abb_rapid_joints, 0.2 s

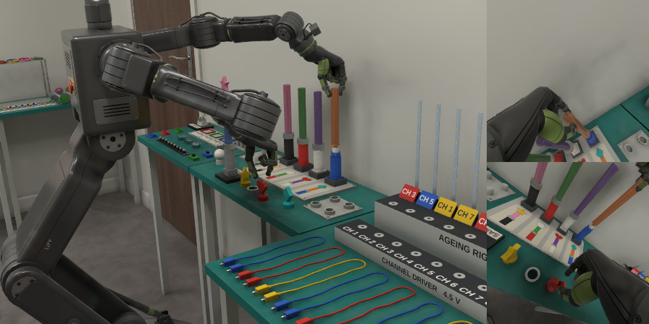R joints 66 45 -97 129 25 -81 90, 397 -122 831, 0 0 -100, 100 5 0, 12, tips 15 28 124, 15 66 125, 6 43 74, -10 40 66, -21 39 60. L joints 96 -5 -90 55 64 -66 73, 630 -126 1033, 3 -22 -98, -100 -5 -2, 10, tips 15 -29 124, 15 -63 125, 6 -45 62, -10 -43 56, -22 -42 51. Torso joints 413. Base. Camera -184 -1518 1352, 34 89 -31, 93 -37 -6
T_ROB_R: MoveAbsJ [66.4,44.6,-96.8,128.9,24.6,-81.2,89.7], vmax, fine, tool0;
T_ROB_R: g_MoveTo 11.8;
T_ROB_R: Set_thumb [15.3,27.8,124.3];
T_ROB_R: Set_index [15.1,66.3,125.5];
T_ROB_R: Set_middle [6.1,43.0,74.1];
T_ROB_R: Set_ring [-10.2,40.3,65.7];
T_ROB_R: Set_little [-21.3,39.4,59.6];
T_ROB_L: MoveAbsJ [95.8,-5.1,-90.0,54.7,64.4,-66.4,72.9], vmax, fine, tool0;
T_ROB_L: g_MoveTo 9.6;
T_ROB_L: Set_thumb [14.7,-29.2,123.9];
T_ROB_L: Set_index [15.3,-63.2,125.4];
T_ROB_L: Set_middle [6.4,-44.5,62.4];
T_ROB_L: Set_ring [-10.3,-42.9,56.2];
T_ROB_L: Set_little [-21.9,-41.5,50.8];
Set_torso [413.2];
Set_base [0.0,0.0,0.0];

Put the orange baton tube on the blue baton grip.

T_ROB_R: g_MoveTo 11.6;
T_ROB_R: Set_thumb [15.5,27.9,124.3];
T_ROB_R: Set_index [14.9,66.0,125.4];
T_ROB_R: Set_middle [6.0,43.3,74.1];
T_ROB_R: Set_ring [-10.4,40.3,64.9];
T_ROB_R: Set_little [-21.3,39.4,59.4];
T_ROB_L: MoveAbsJ [95.4,-5.5,-90.1,54.0,64.1,-66.0,72.7], vmax, fine, tool0;
T_ROB_L: g_MoveTo 0.0;
T_ROB_L: Set_thumb [15.7,-38.2,121.8];
T_ROB_L: Set_index [16.8,-54.8,122.8];
T_ROB_L: Set_middle [6.4,-44.6,62.4];
T_ROB_L: Set_ring [-10.6,-42.4,56.0];
T_ROB_L: Set_little [-21.1,-40.8,51.6];
